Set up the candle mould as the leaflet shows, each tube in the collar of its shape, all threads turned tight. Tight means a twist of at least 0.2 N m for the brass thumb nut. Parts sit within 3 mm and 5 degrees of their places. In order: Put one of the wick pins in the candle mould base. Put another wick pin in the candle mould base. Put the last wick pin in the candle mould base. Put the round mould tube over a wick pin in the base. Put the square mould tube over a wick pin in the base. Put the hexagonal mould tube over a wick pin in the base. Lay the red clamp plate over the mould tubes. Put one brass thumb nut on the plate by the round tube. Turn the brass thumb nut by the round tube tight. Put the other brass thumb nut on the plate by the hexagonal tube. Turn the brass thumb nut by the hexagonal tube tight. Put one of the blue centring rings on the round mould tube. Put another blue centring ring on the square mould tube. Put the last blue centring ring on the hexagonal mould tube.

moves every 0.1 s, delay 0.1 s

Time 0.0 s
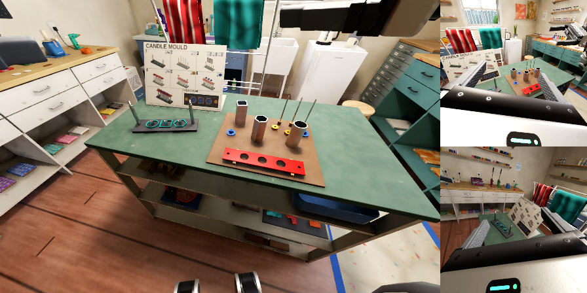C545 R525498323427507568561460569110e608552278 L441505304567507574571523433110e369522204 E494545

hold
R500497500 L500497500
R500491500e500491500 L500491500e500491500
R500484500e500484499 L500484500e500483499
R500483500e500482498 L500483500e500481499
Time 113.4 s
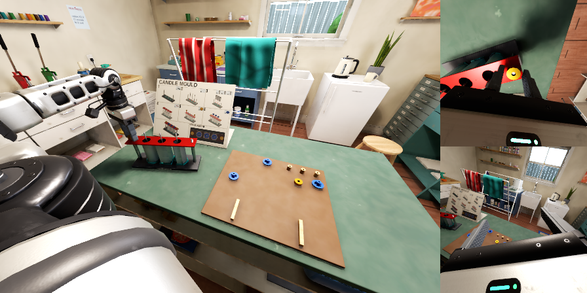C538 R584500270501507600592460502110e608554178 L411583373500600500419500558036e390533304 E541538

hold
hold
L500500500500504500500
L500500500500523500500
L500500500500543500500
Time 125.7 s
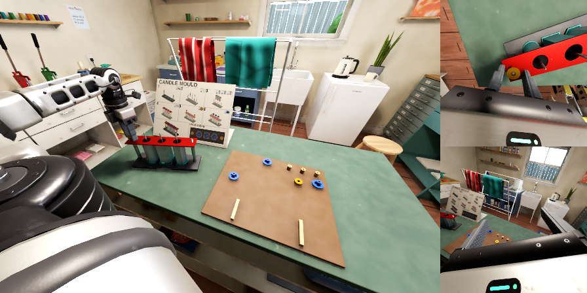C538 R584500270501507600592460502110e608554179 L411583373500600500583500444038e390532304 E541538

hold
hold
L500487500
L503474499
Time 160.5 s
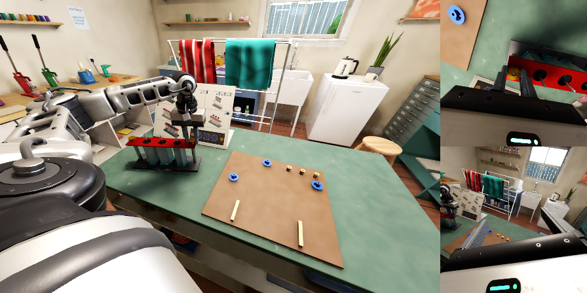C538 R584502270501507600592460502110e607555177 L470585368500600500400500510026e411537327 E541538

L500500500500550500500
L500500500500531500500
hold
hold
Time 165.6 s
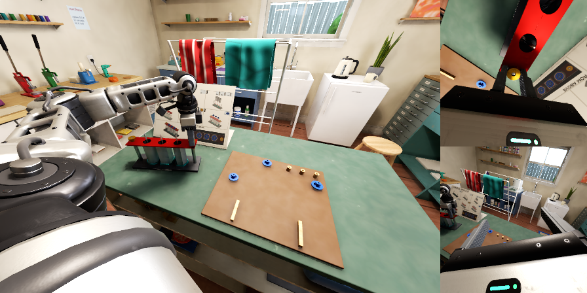C538 R584502270501507600592460502110e607555177 L470585368499600500498500600026e411536327 E541538

L500500500500554500500
L500500500500554500500
L500500500500554500500
L500500500499554500500
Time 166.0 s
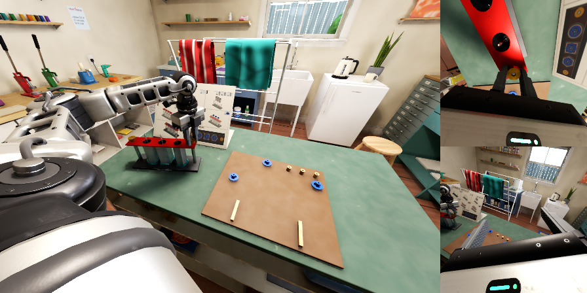C538 R584502270501507600592460502110e607555177 L470585368500600500571500570026e411537327 E541538

L500500500499554500500
L500500500500554500500
L500500500500554500500
L500500500500553500500
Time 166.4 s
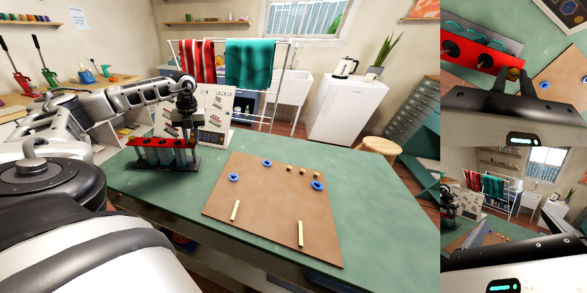C538 R584502270501507600592460502110e607555177 L470585368500600500600500495026e411537327 E541538

L500500500500553500500
L500500500500554500500e499497501
L500500500500554500500
L500500500500554501500
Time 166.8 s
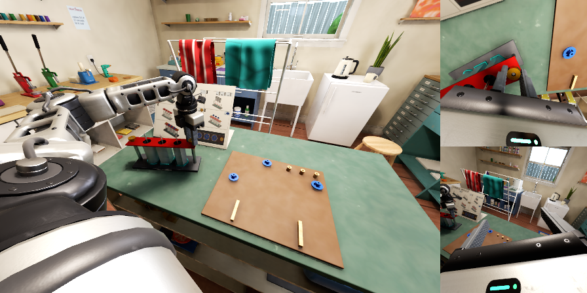C538 R584502270501507600592460502110e607555177 L470586368500600500564500423026e411536327 E541538

L500500500500546501500
L500500500500531500500
L500500500500521500500
L500500500500519500500
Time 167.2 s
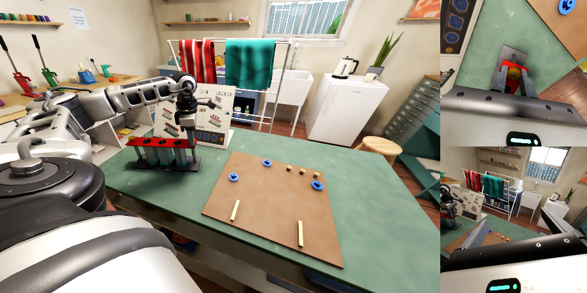C538 R584502270501507600592460502110e607555177 L470586368500600500503500400026e411536327 E541538

L500500500500519500500
L500500500500518500500
L500500500500518500500
L500500500500519500500
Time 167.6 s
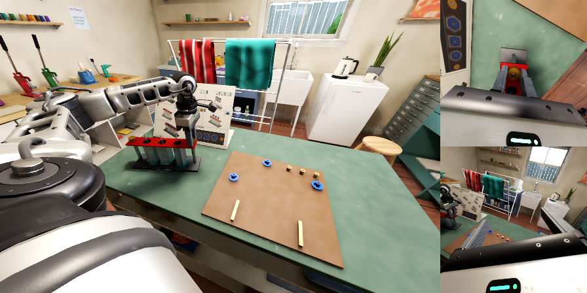C538 R584502270501507600592460502110e607555177 L470586368500600500476500403026e411536327 E541538

L500500500500519500500
L500500500500519500500
L500500500500516500500
hold
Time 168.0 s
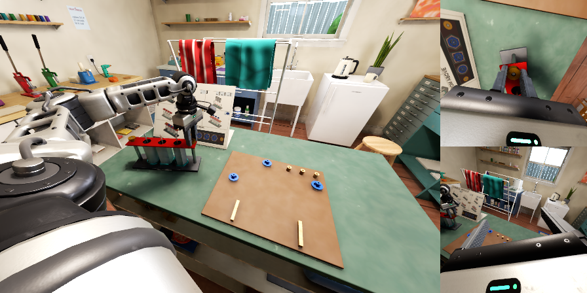C538 R584502270501507600592460502110e607555177 L470586368500600500454500411027e411537327 E541538

hold
hold
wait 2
L500500500500501500511
hold
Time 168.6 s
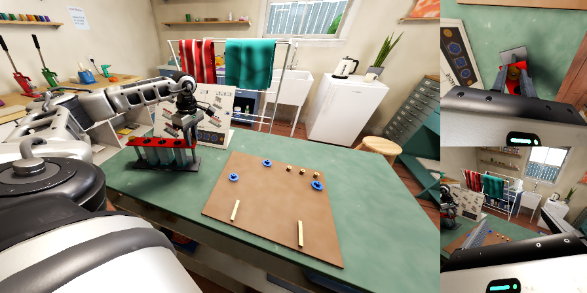C538 R584502270501507600592460502110e607555177 L470586368500600500445500416027e411537327 E541538

hold
hold
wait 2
L501488500
L503476499500499500512
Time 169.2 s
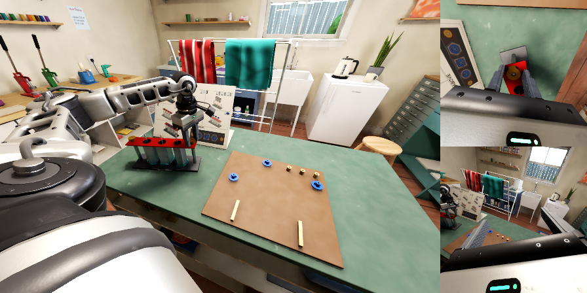C538 R584502270501507600592460502110e607555177 L470585368500600500445500417038e411536327 E541538

L509480495500494497500
L516491491501489495500
L518500491502486493500
L518506491501484492500
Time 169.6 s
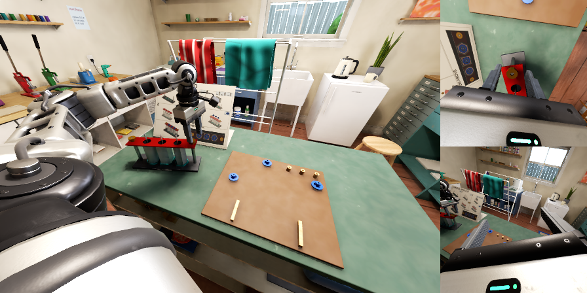C538 R584502270501507600592460502110e607555177 L475578365505600502455504411050e411536328 E541538

L517509491501484492500
L517510492502484492500
L517510492502483492500
L517510492501483492500
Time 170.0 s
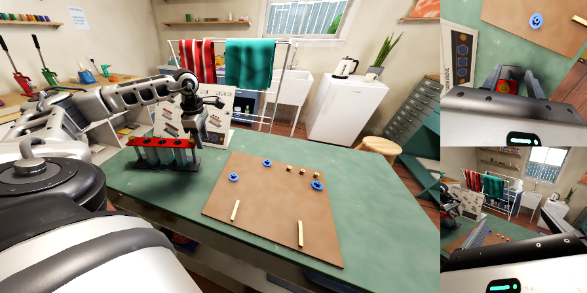C538 R584502270501507600592460502110e607555177 L483582361516598507479510403050e409536326 E541538

L517509493501484492500
L517509492502484492500
L517509492502484492500
L516509492502484492500
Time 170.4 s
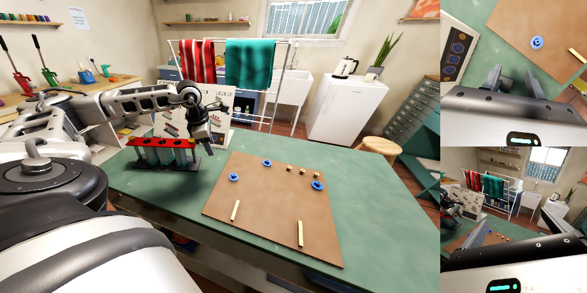C538 R584502270501507600592460502110e607555177 L489586358524596513503513401050e408536326 E541538

L516509493502483491500
L516509493501483491500
L516509493501484492500
L516510492502484492500
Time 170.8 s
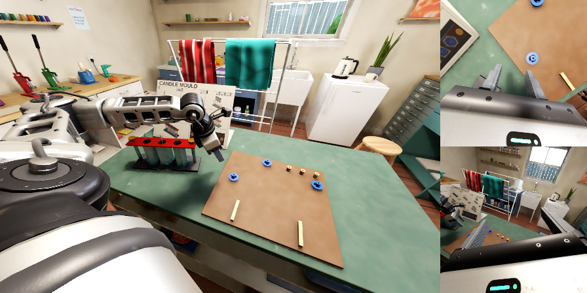C538 R584502270501507600592460502110e607555177 L497590354533592524532513406050e409537326 E541538

L516509493502483492500e507504506
L516509493501483492500
L516508493502483492500
L515510492502484492500
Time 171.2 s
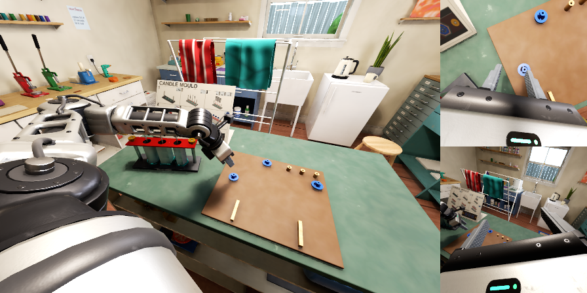C538 R584502270501507600592460502110e607555177 L504594351536587535556509418050e412540328 E541538

L514509493501484492500
L513509494501485493500
L510509496501487494500
L506509497501489495500
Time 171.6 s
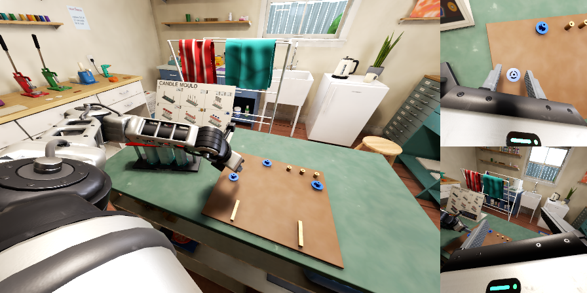C538 R584502270501507600592460502110e607555177 L510598348536582544573504432050e418545331 E541538

L502508499501492496500
L501506500501495497500
L500503500
hold
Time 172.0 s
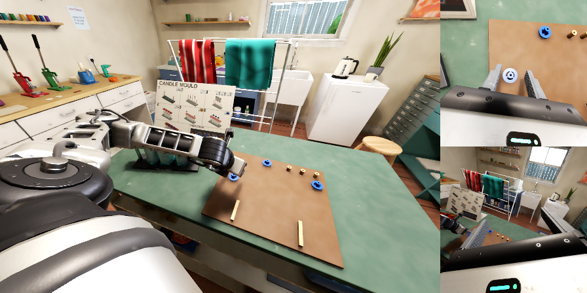C538 R584502270501507600592460502110e607555177 L512602347535579550581500442050e421549332 E541538

hold
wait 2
L499507501500499500500
L499514501
L499516501
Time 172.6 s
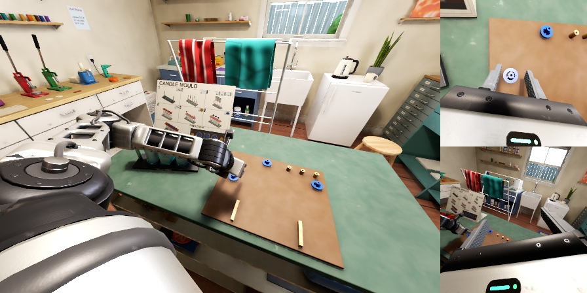C538 R584502270501507600592460502110e607555177 L511604348535579550582500443050e421550332 E541538

L500513501
L500510500
L500508500
L500504500
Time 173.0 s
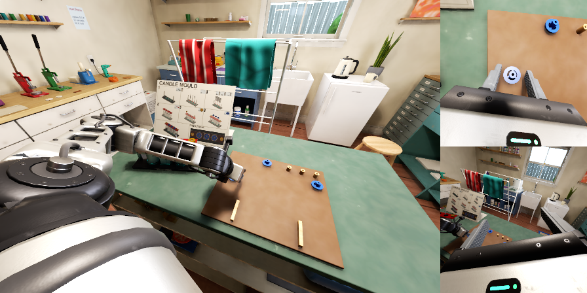C538 R584502270501507600592460502110e607555177 L511609348535579550582500443050e422552332 E541538

hold
hold
L500500500500500500460
L500500500500500500460
L500500500500500500460
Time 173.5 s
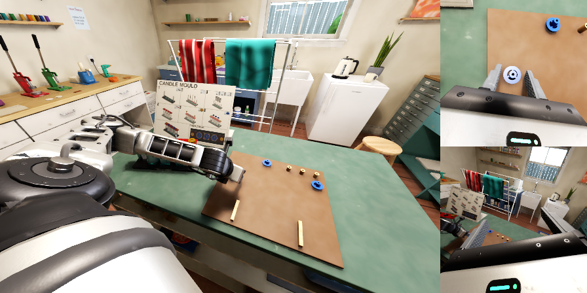C538 R584502270501507600592460502110e607555177 L511610348535579550582500443045e422552332 E541538

L500500500500500500486
hold
hold
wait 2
L499487500
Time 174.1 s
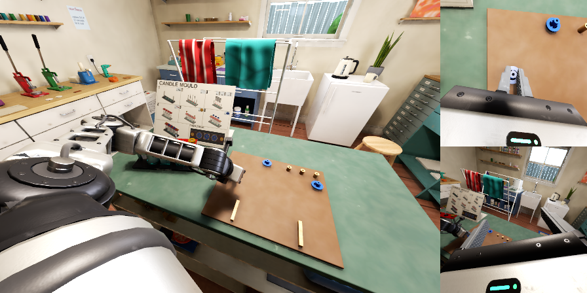C538 R584502270501507600592460502110e607555177 L511610348535579550582500443014e422552332 E541538

L498473500
L494461501
L488454503500499500500
L478453505500496500500
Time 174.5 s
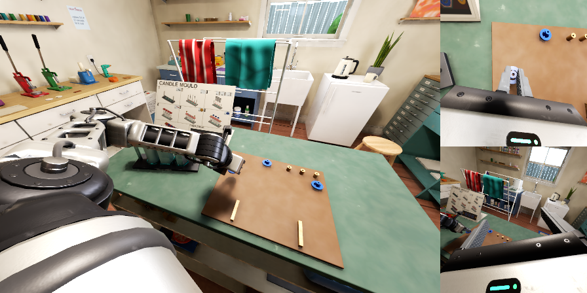C538 R584502270501507600592460502110e607555177 L509596348535579550582500443014e420548331 E541538

L470458506500492500500
L462465507500490500500
L455472509500488501500
L451476510500487501500
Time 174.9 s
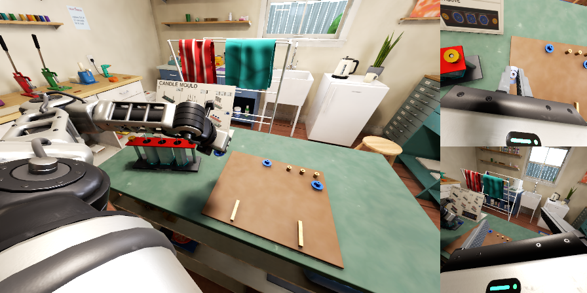C538 R584502270501507600592460502110e607555177 L495579351529579554588500453014e408537326 E541538

L450480510500487500500
L449484510500487500500e470481459
L448487510500487500500
L447490510500488500500
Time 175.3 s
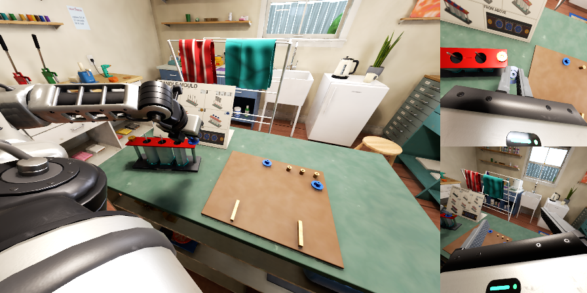C538 R584502270501507600592460502110e607555177 L472570356517579559596500472014e394526310 E541538

L446493510500488500500
L446496509500487500500
L447499509500487501500e491492465
L450501509500488501500e494495471
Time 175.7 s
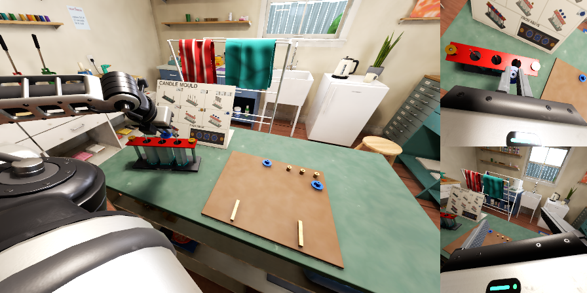C538 R584502270501507600592460502110e607555177 L451568360508579561599499488014e385520290 E541538

L454502509500489500500e496497476
L461502507500491500500
L469503505500493501500
L481507503500494501500
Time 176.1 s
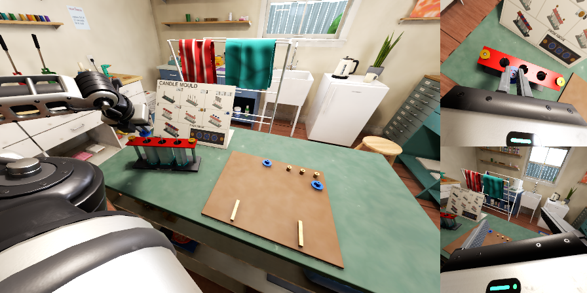C538 R584502270501507600591460502110e607555177 L431568364497579561600500505014e383518279 E541538

L491509501500496500500
L497506500
L499502500
hold
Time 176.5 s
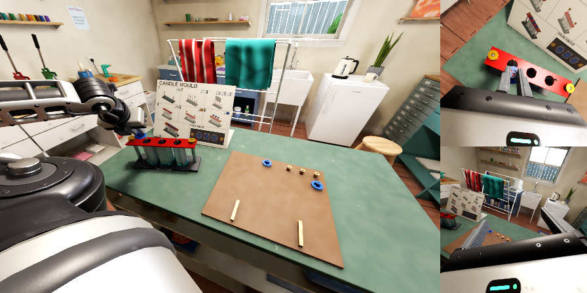C538 R584502270501507600592460502110e607555177 L426571365493579561599500511014e383518277 E541538

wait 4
L498500510
L497501520
L497501521
L497500517
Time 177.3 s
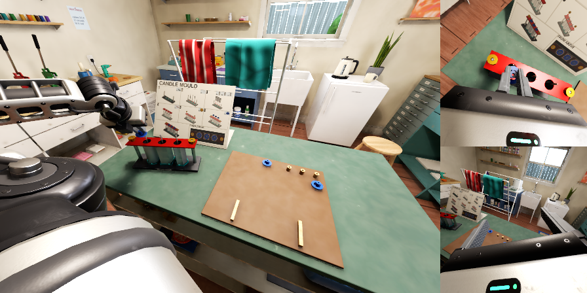C538 R584502270501507600592460502110e607555177 L425572369494579561599500511014e383518281 E541538

L498501510
L499504505
L500506502
L501507500
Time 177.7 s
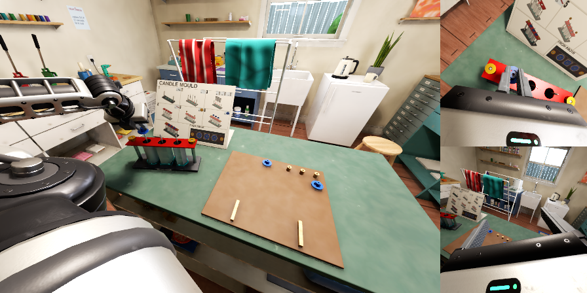C538 R584502270501507600592460502110e607555177 L424573375493579561599500511014e384519285 E541538

L501511498
L501515497
L501516498
L501514498
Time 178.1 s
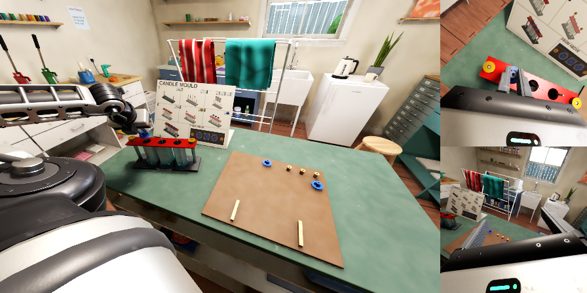C538 R584502270501507600592460502110e607555177 L424577374493579561599500511014e384519285 E541538

L500511499
L500508499
L499504500
L500501500
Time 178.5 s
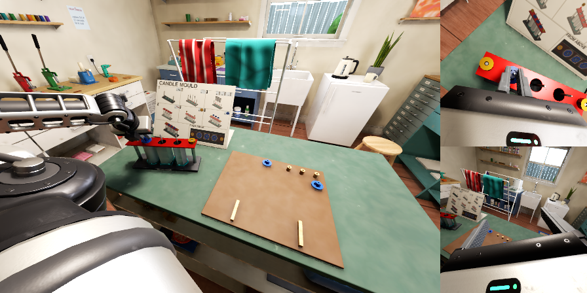C538 R584502270501507600592460502110e607555177 L425583374493579561599500511014e384520286 E541538

L500500500
hold
hold
L500500500500500500511
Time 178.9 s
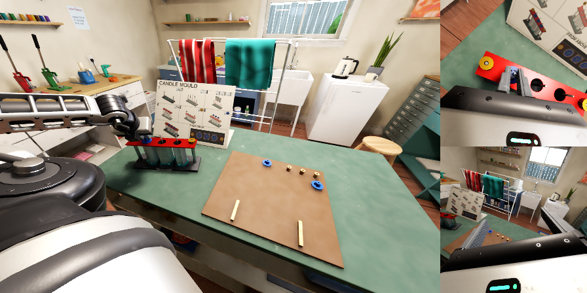C538 R584502270501507600592460502110e607555177 L425583374493579561599500511014e384520286 E541538

hold
hold
hold
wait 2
L500488500
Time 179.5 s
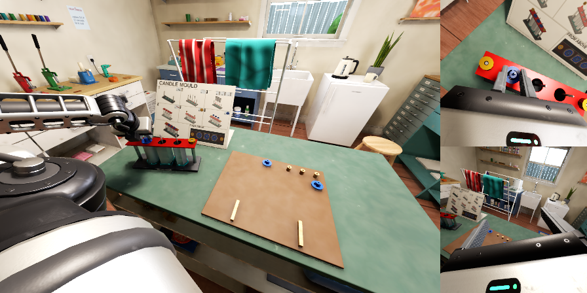C538 R584502270501507600592460502110e607555177 L425583374493579561599500511025e384520286 E541538

L501474500
L508465499e500501499
L519464500500502500525
L535478500500505500500
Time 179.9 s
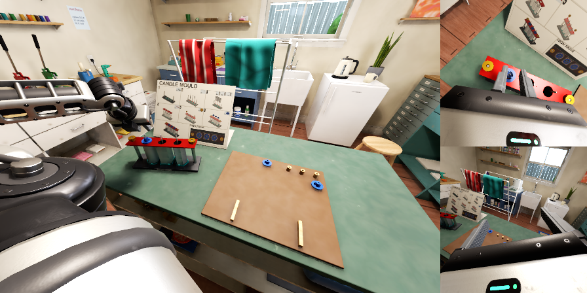C538 R584502270501507600592460502110e607555177 L427571373494579561599500510025e384519285 E541538

L548494499500507500500
L553503499501508500500
L553506499501508500500
L553506499500508500500
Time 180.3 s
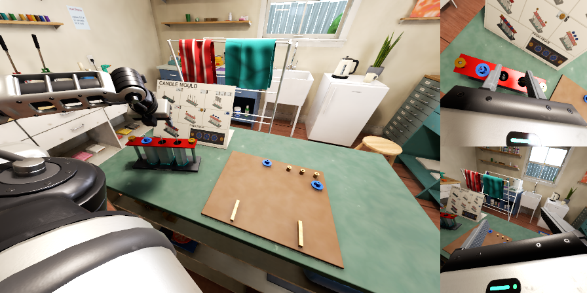C538 R584502270501507600592460502110e607555177 L448568372500579562600500500050e387522296 E541538

L554506499500508500500
L554508498500508499500
L553509498500509499500
L552510499501509500500
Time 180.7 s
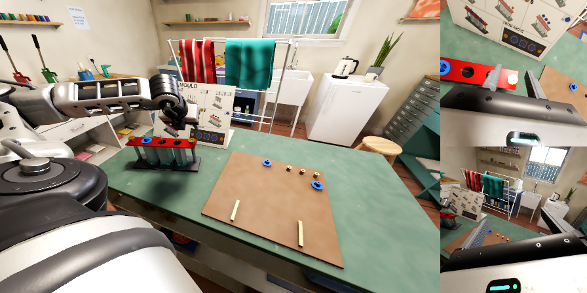C538 R584502270501507600592460502110e607555177 L472571371508579561599499487050e397528314 E541538

L552512499501508500500
L552514498500508499500
L552515498500508499500e538518526
L551516498501508500500
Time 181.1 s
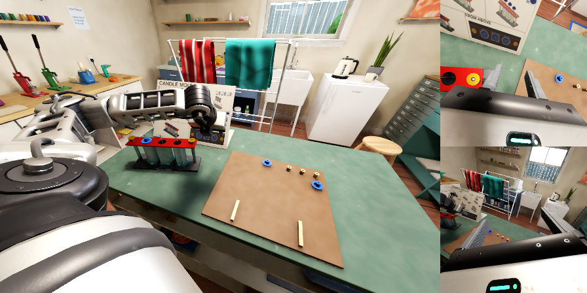C538 R584502270501507600592460502110e607555177 L495577370516579560597499475050e412538328 E541538

L550517498501509500500
L549520498500509500500
L549520498501508499500
L550520498501508499500
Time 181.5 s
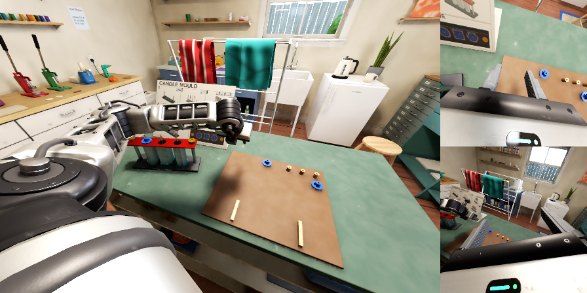C538 R584502270501507600592460502110e607555177 L517585369524578558593500463050e430547337 E541538

L549520498500509500500
L545519498500508500500
L541518498501507499500
L535516498501506499500e527507500
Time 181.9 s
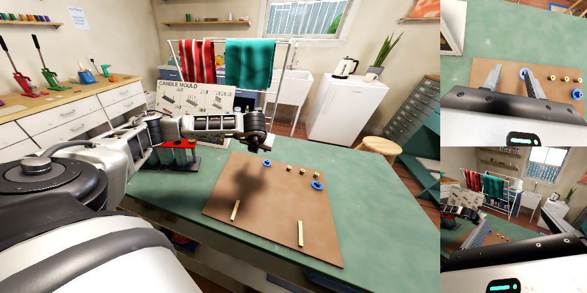C538 R584502270501507600592460502110e607555177 L538594368530578555588500452050e448554339 E541538

L527514499500505500500
L516512500500504500500
L507512500
L502508500500501499500
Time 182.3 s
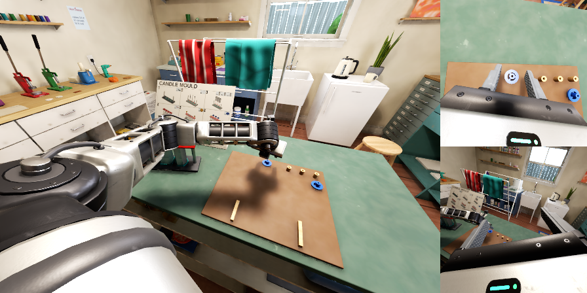C538 R584502270501507600592460502110e607555177 L548600367534578553584500446050e457557338 E541538

hold
hold
hold
hold
L500507500
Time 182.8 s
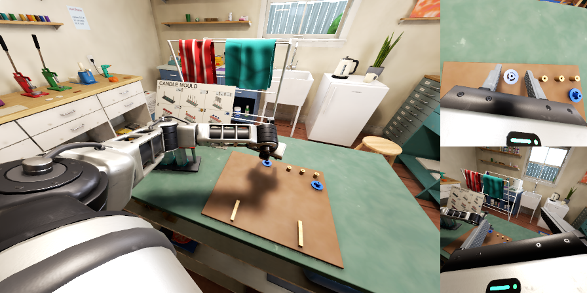C538 R584502270501507600592460502110e607555177 L549602367535577553584499445050e457558338 E541538

L500514499501500501500
L501515499
L501513500500501500500
L500510500
